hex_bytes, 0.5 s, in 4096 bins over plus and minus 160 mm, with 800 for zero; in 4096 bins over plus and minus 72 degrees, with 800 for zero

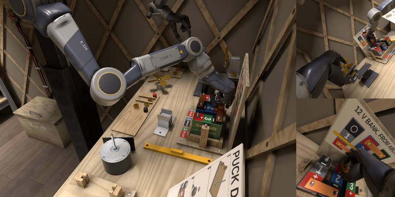R 246 440 575, 6 100 -7, 92 -8 -39, 15, tips 15 26 124, 15 69 126, 7 44 70, -10 41 60, -22 40 56. L 167 313 981, 36 85 -37, -59 52 61, 31, tips 15 -15 125, 15 -78 125, 6 -43 74, -10 -41 66, -22 -39 59. Base. Camera 574, -3 57 82, 100 5 0

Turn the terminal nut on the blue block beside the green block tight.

8117F47FE7676C223ED728008008008008008007FE7FA81B8007F882B8027F98107FE7FF802800800800AF0800800800800800800800800800800800800800800800800800800
